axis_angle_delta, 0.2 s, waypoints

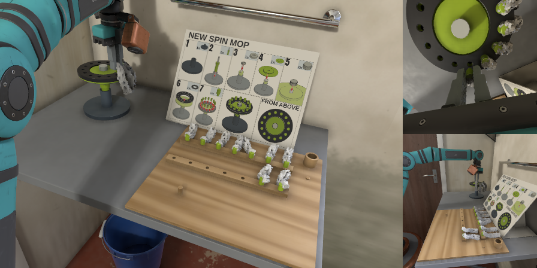R 840 173 180, 0 0 -100, 95 -32 0, 13. Camera 53 -305 545, 80 20 -56, 28 -96 7

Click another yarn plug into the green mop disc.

position: 0.2 0.2 -0.4; rotation: 0.92 -0.39 0.00 1.9; gripper: 0.0
